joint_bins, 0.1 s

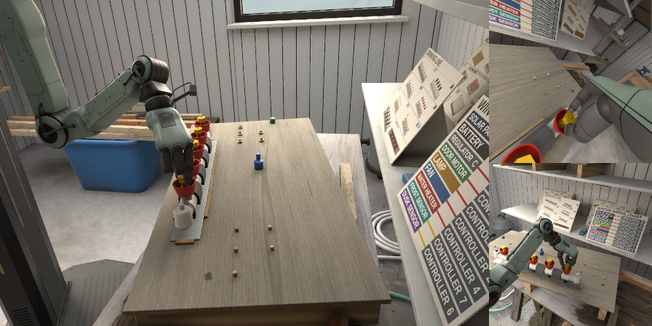R joints 29 0 123 -29 -97 42, 420 -284 849, 0 0 -100, 16 -99 0, 8, tips 12 36 148, 21 72 150, 8 53 80, -14 50 71. Torso joints 620. Base. Camera 395 -1098 1264, 19 88 -44, 97 -24 -7

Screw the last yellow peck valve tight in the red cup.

125 131 125 121 121 141 0 128 128 128 128 128 128 128 128 128 128 128 128 128 128 128 128
